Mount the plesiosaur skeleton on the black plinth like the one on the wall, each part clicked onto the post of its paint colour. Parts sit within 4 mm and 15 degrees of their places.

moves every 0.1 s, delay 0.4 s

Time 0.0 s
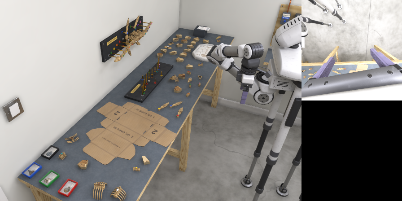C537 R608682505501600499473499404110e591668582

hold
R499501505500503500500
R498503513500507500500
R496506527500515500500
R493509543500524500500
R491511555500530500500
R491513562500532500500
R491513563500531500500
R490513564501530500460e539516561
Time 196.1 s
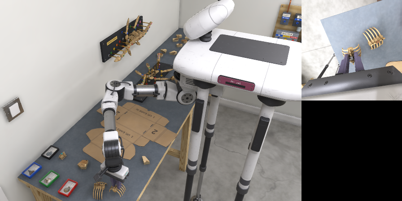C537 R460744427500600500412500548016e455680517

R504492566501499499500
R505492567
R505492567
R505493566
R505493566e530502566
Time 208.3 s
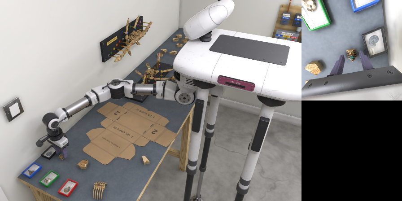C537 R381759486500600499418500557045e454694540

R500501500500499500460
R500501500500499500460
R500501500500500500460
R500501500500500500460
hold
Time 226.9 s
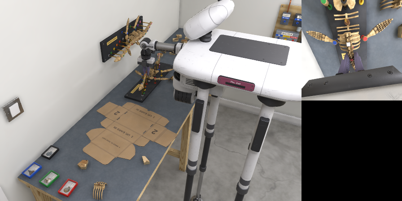C537 R491739653499600500593501464015e573683615

hold
R500499500501500500510
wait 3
R500499500500500500500
R500500500
R500496500
R500488499
R499479493500498500500e500492499
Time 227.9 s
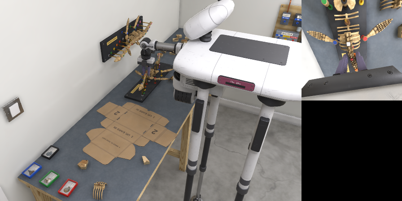C537 R491739653499600500593501464025e573682615

R496474483500496500500e502490498
R493476467500493500500e502491498
R489483451500489500500e504490497
R487492439500486500500e502494498
R486497435500485500500
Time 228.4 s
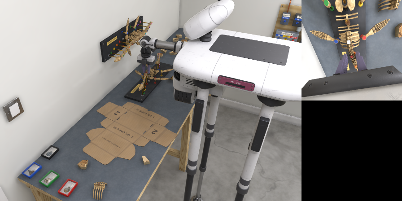C537 R491735653499600500593501464025e573680614

R486501434499485500500
R485502434499485500500
R485503435499485499500
R486504435499485500500
R486504435499485500500e472500507
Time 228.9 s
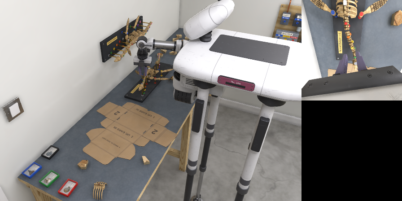C537 R485727627499600501599501483025e574676613

R486505434499485500500
R485505434499485500500
R486505435499485500500
R486505435499485500505
R486506435500485500500e440496499
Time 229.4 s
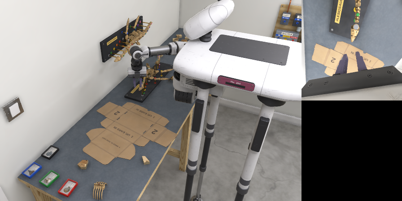C537 R477728594499600501600501510025e565675616

R486506435500485500500
R486506435499486500500
R486506435499486500500
R485505435499485500500
R485505436500485500500e430498468
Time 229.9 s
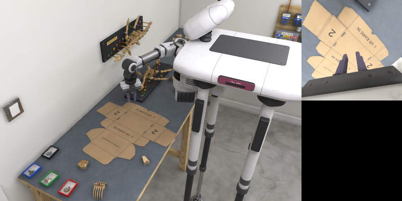C537 R469731561500600500593500536025e539672618

R486506436500485500500e433501463
R486506435499485500500
R486506435499485501500
R486506435499485501500
R486506435500485500500
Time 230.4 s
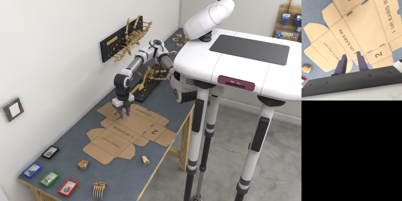C537 R462733531500600500582500557030e503669607

R486506435500485500500
R486506435499485500500e463511441
R486506436499486501500
R486507436499486501500
R485506435500485501500
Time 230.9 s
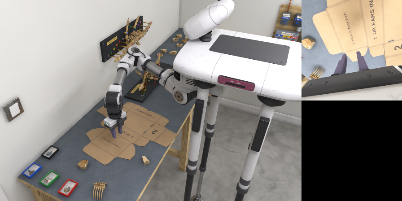C537 R453737495500600500563500578030e473669582

R485506435500485500500
R486506437499485500500
R486506440499486500500
R488505450499489501500
R491503465499492501500
